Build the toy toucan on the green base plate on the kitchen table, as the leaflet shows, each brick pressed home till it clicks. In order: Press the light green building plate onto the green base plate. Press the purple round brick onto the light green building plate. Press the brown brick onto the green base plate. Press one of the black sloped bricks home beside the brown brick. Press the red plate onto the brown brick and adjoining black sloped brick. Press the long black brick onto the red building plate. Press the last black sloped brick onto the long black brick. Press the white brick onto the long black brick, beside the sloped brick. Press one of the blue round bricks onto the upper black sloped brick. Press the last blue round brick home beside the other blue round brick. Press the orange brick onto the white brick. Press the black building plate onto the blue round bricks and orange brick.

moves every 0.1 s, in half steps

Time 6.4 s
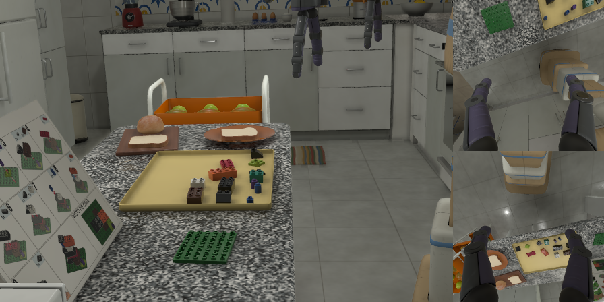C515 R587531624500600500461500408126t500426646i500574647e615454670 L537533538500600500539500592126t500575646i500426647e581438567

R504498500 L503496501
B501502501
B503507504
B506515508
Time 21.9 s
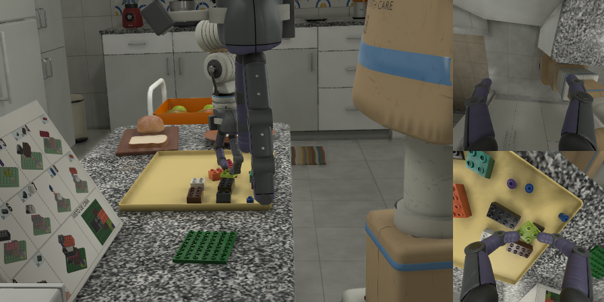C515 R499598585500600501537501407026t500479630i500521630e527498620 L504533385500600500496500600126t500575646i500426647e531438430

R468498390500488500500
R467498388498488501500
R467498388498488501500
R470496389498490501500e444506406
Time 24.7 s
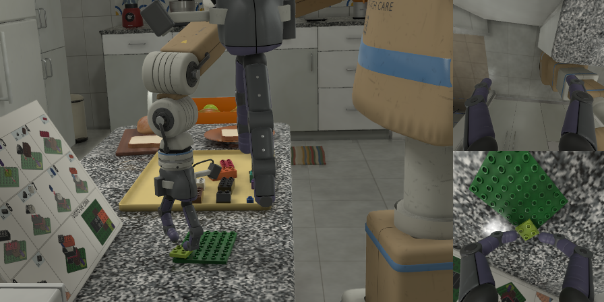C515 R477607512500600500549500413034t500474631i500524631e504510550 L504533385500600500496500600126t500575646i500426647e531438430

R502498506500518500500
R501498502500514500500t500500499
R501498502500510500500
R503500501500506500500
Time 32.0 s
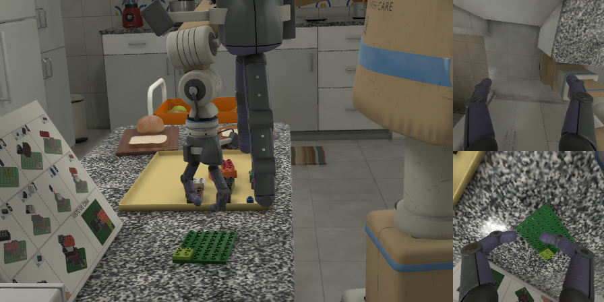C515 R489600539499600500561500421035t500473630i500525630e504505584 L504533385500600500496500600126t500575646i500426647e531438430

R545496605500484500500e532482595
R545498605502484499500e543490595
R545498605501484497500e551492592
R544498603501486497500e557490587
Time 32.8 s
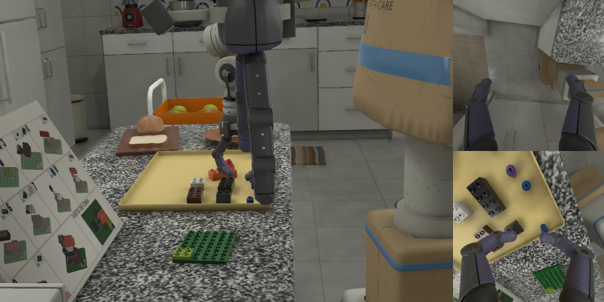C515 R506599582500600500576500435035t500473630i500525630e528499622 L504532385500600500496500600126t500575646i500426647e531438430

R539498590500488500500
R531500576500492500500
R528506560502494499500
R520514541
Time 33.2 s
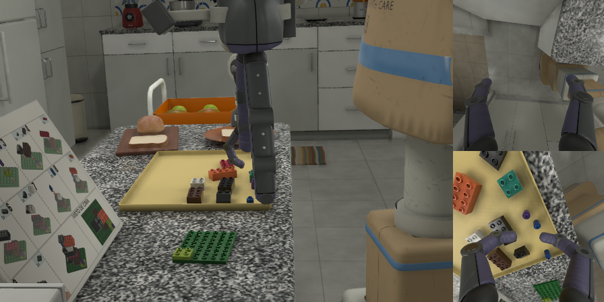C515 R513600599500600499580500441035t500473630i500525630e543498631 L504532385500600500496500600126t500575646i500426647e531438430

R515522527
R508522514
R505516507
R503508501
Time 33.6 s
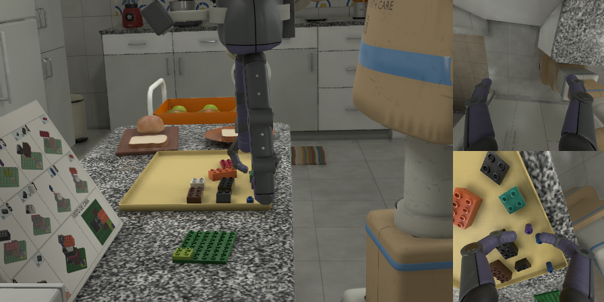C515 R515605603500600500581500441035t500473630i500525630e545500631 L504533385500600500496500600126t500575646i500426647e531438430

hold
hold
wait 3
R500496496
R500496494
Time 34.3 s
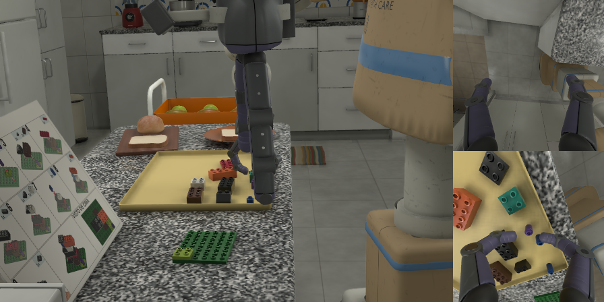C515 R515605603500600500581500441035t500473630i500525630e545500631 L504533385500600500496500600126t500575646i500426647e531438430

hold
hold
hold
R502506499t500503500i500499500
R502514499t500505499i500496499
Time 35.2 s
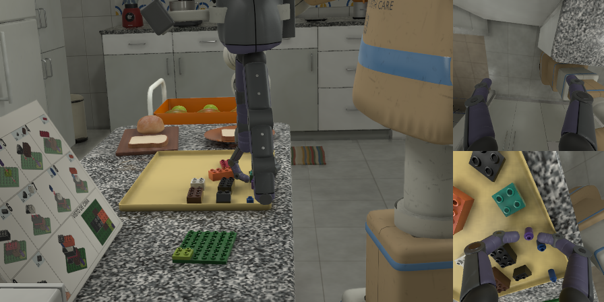C515 R514610603500600500581500441027t500478629i500521630e543502630 L504533385500600500496500600126t500575646i500426647e531438430

R502502499t500498501i500501501
Rt500500501
hold
hold
Rt500505500i500495500
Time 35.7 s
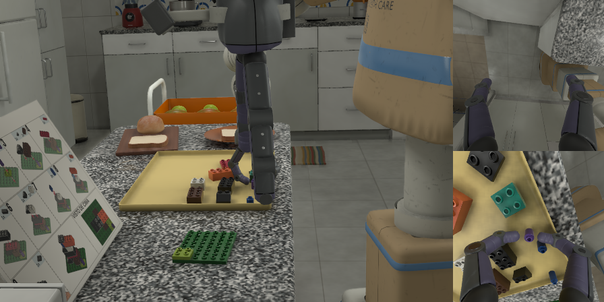C515 R514611603500600500581500441027t500478630i500522631e542503630 L504533385500600500496500600126t500575646i500426647e531438430

hold
Rt500504500i500495500
Rt500503500i500495500
Ri500495500
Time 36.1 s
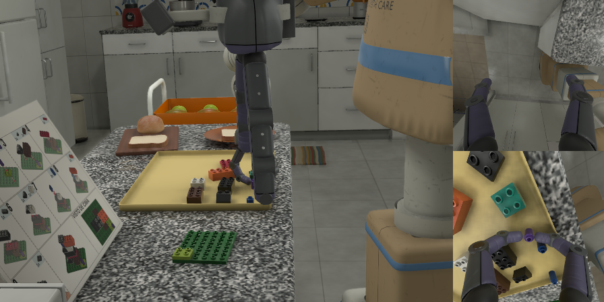C515 R514611603500600500581500441016t500483631i500516631e542503630 L504533385500600500496500600126t500575646i500426647e531438430

Rt500503500i500495500
Rt500499500i500499500
Rt500501498i500496498
Rt500504496i500492495
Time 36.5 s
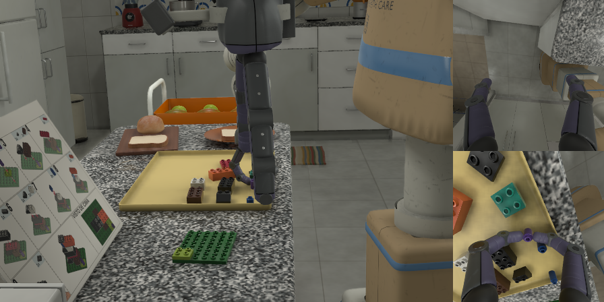C515 R514611603500600500581500441013t500484630i500513631e542503630 L504533385500600500496500600126t500575646i500426647e531438430

Rt500507496i500490494
hold
Rt500507497i500490495
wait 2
R502490499
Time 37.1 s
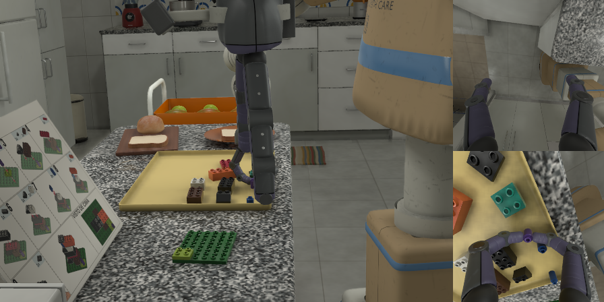C515 R514611603500600500581500441010t500485629i500512630e542503630 L504533385500600500496500600126t500575646i500426647e531438430

R501478497
R500460494
R497448486
R492446473
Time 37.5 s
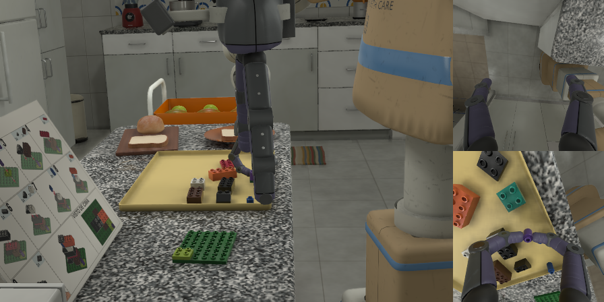C515 R514604601500600500581500441010t500485629i500512630e544500631 L504533385500600500496500600126t500575646i500426647e531438430

R486450458e473480491
R476464438500500500500e448486475
R468482422e429498461
R465492409500502500500e413502441
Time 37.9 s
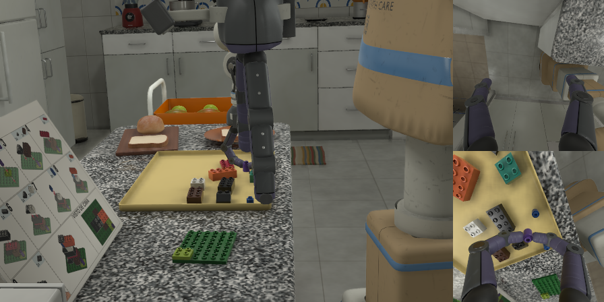C515 R510597592500600500581500441010t500485629i500512630e535498626 L504532385500600500496500600126t500575646i500426647e531438430

R461496399e411508431
R456496393500502500500e414512422
R457498390500504500500e419512411
R457496388e425504405
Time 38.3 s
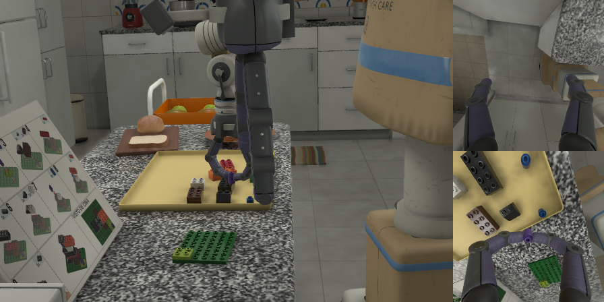C515 R500597569500600500579500439010t500485629i500512630e517499611 L504533385500600500496500600126t500575646i500426647e531438430

R457498390498504501500
R456498393
R456496393500502500500
R456496393500502500500
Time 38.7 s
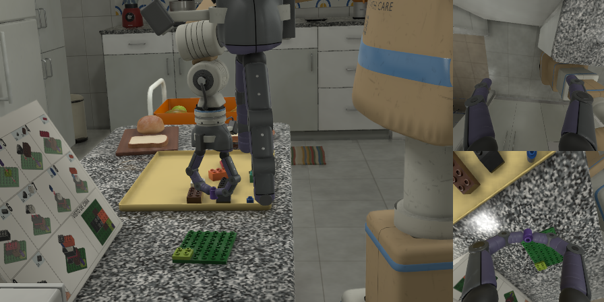C515 R492597549500600500578500438010t500485629i500512630e506501589 L504533385500600500496500600126t500575646i500426647e531438430

R458496396
R459498400499502503500
R463498405499504503500
R468500418
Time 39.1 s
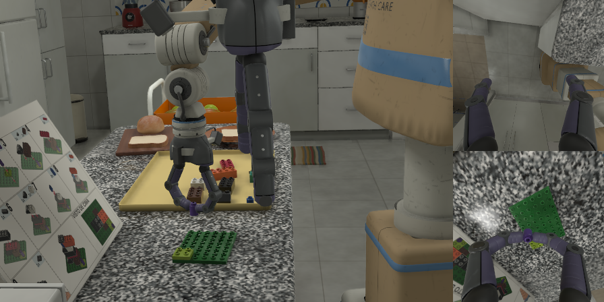C515 R482597525500600500577500436010t500485629i500512630e502503568 L504533385500600500496500600126t500575646i500426647e531438430

R472504427
R476512445
R482520460
R491528478
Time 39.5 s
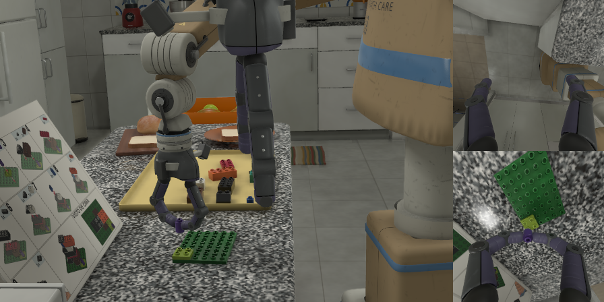C515 R477600512500600500576500436010t500485629i500512630e503505551 L504533385500600500496500600126t500575646i500426647e531438430

R496530489
R499524496
R503516501
R503506503
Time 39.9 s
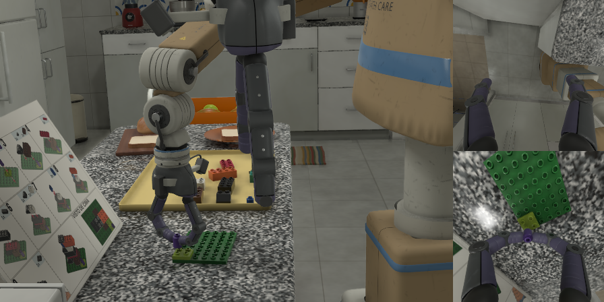C515 R476606510500600500576500436010t500485629i500512630e505509547 L504533385500600500496500600126t500575646i500426647e531438430

hold
hold
hold
R503498501
hold
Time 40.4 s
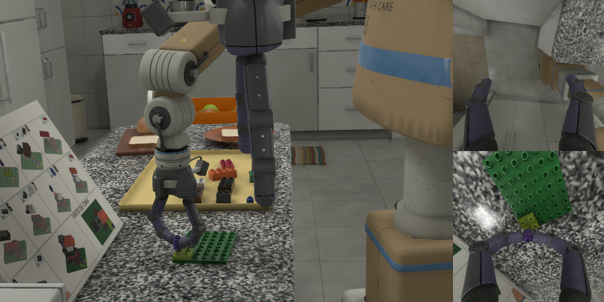C515 R476606510500600500576500436010t500485629i500512630e505509547 L504533385500600500496500600126t500575646i500426647e531438430

R503500501
R501502502
R501502502
hold
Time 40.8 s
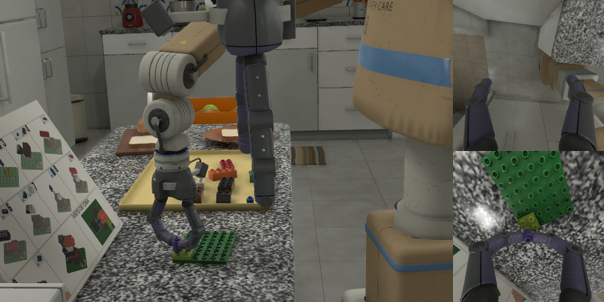C515 R475607510500600500576500436010t500485629i500512630e505510546 L504533385500600500496500600126t500575646i500426647e531438430

hold
hold
hold
R503498503
R505498507
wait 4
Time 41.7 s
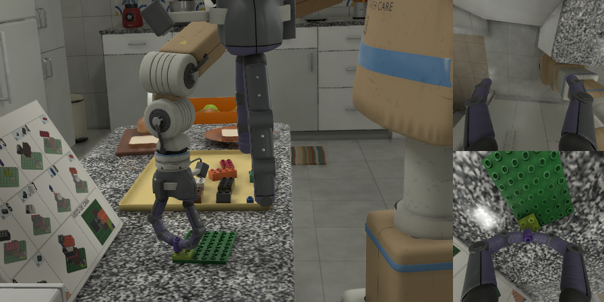C515 R476607510500600500576500436010t500485629i500512630e505510547 L504533385500600500496500600126t500575646i500426647e531438430

R501498502
R501500502
R503504503
R503508503
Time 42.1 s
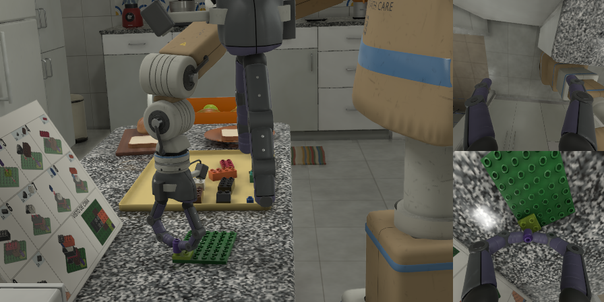C515 R475608510500600500576500436010t500485629i500512630e505511547 L504533385500600500496500600126t500575646i500426647e531438430

R503508503
R503508501t500505498i500489494
R503498501
hold
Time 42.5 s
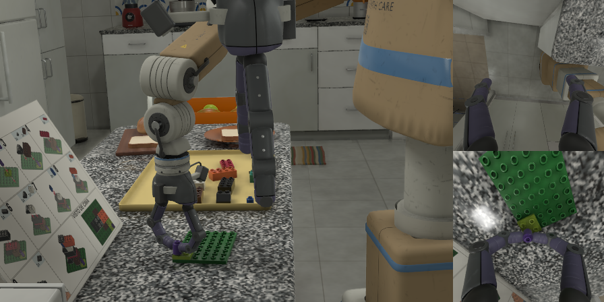C515 R475609510500600500576500436010t500485629i500512629e506511546 L504533385500600500496500600126t500575646i500426647e531438430

R503494503
hold
hold
hold
hold
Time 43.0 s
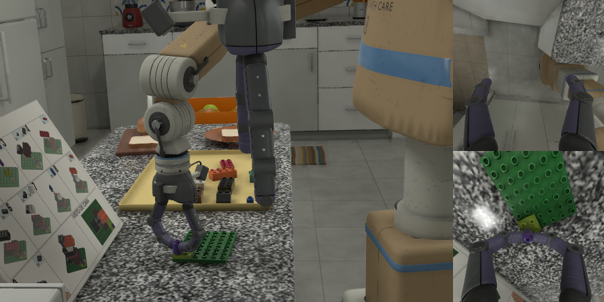C515 R475609510500600500576500436010t500485629i500512629e506511546 L504533385500600500496500600126t500575646i500426647e531438430

R503500501
R503502501
R503506503
R503506503
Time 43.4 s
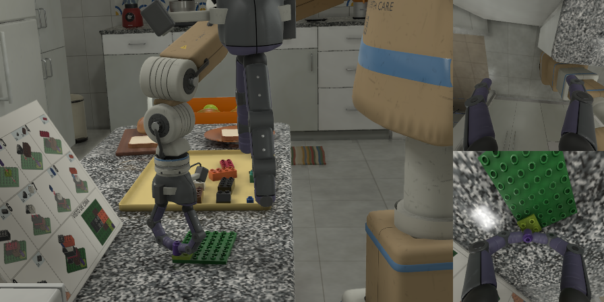C515 R475609510500600500576500436010t500485629i500512629e506512546 L504533385500600500496500600126t500575646i500426647e531438430

R503508503
hold
R504508505
R504510505
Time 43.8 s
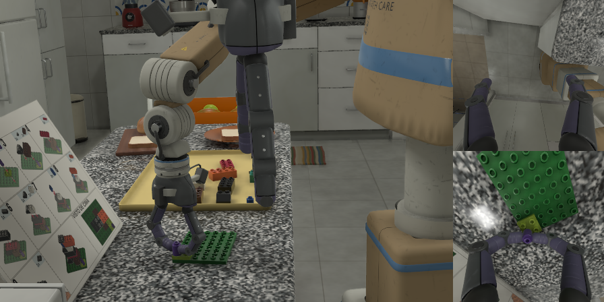C515 R475610510499600500577500436011t500485628i500512628e506512545 L504533385500600500496500600126t500575646i500426647e531438430

R504510505
R504510505
R504512505
R503498501
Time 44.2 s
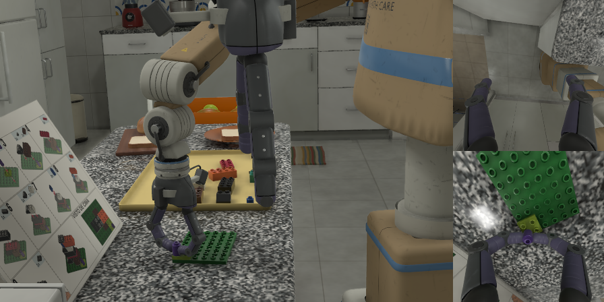C515 R475610510499600500576500436011t500485628i500513628e506512545 L504533385500600500496500600126t500575646i500426647e531438430

R503496503
hold
Rt500506498i500489496
hold
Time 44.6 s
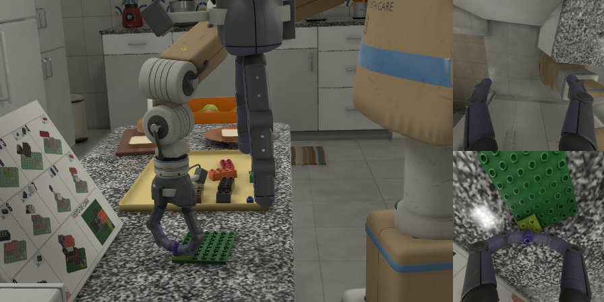C515 R475610510500600500577500436010t500485629i500512629e506512545 L504533385500600500496500600126t500575646i500426647e531438430

hold
R506500504i500491496
R506498504t500503499i500496498
Rt500499500i500501500
R504498505t500497500i500502500
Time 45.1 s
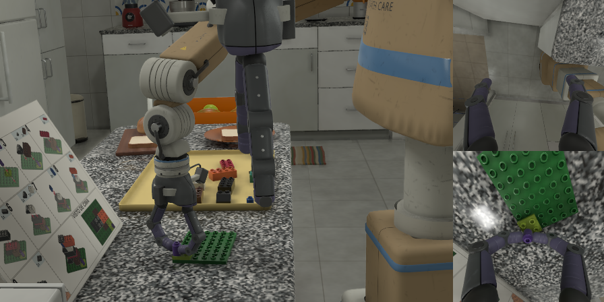C515 R475610510500600500577500436012t500484629i500513630e506512546 L504533385500600500496500600126t500575646i500426647e531438430

Rt500495500i500504500
R504496505t500487501i500514500
R503486503t500490501i500514501
R503474503
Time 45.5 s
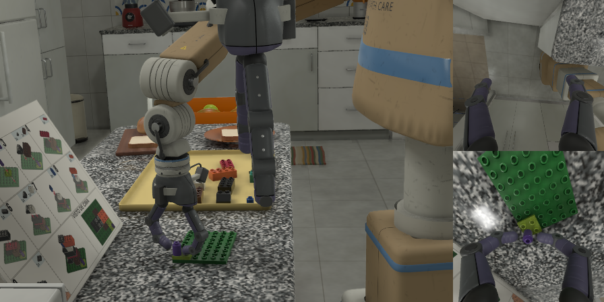C515 R475609510500600500576500436034t500473630i500524630e506511546 L504533385500600500496500600126t500575646i500426647e531438430

R504456511i500504500
R504440522500496500500i500501500
R505446541500490500500
R507460557499486498500
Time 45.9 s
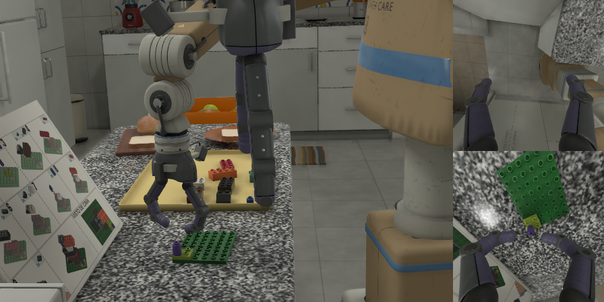C515 R475600513499600500578501437039t500472630i500528630e503505555 L504533385500600500496500600126t500575646i500426647e531438430

R509478578499480498500
R509490595502476499500
R512500609502472499500
R512502615500470500500
